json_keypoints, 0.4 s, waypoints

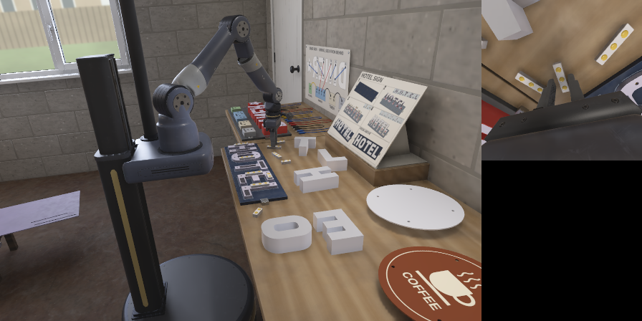R 471 258 29, 0 0 -100, -44 -90 0, 27. Base. Camera 151 -1136 540, 10 92 -38, 99 -14 -7
{"arm": {"points": [471.9, 258.4, 149.2, 481.7, 279.4, 29.1, 461.1, 237.4, 29.2]}, "base": [0.0, 0.0, 0.000]}

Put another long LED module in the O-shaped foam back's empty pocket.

{"arm": {"points": [471.6, 258.7, 136.8, 481.6, 279.6, 16.7, 461.2, 237.4, 16.8]}}
